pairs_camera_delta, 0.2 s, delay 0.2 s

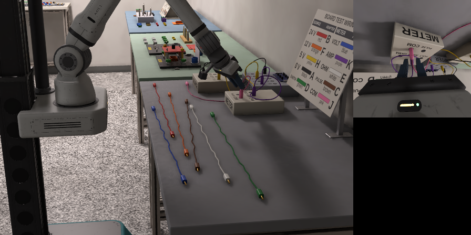R 229 -122 1887, 54 60 58, -54 -28 80, 20. Base. Camera 590, -1 -95 -32

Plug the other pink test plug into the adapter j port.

position x=-13 y=-75 z=-18 rotation rx=+11.3 ry=+6.6 rz=+11.1 | base forward=+0 left=+0 turn_left=+0.0
